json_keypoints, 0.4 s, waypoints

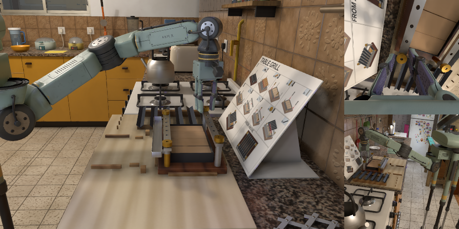R 822 -29 115, 0 0 -100, -100 -6 0, 33. Base. Camera 481 -860 401, 25 91 -34, 97 -26 1
{"arm": {"points": [822.5, -29.0, 235.3, 848.6, -27.6, 115.2, 795.4, -30.7, 115.4]}, "base": [0.0, 0.0, 0.000]}

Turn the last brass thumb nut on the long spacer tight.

{"arm": {"points": [822.6, -28.1, 235.0, 838.1, -19.6, 114.9, 806.3, -37.2, 115.1]}, "base": [0.0, 0.2, 0.000]}
